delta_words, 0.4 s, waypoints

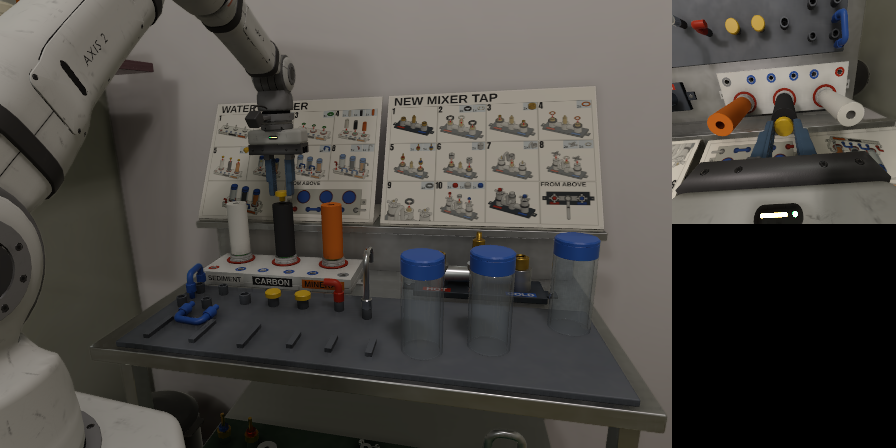R -118 156 899, 0 100 0, -97 0 26, 26. Camera 343, -1 25 97, 100 4 0

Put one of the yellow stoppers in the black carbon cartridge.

R down 13 close 8
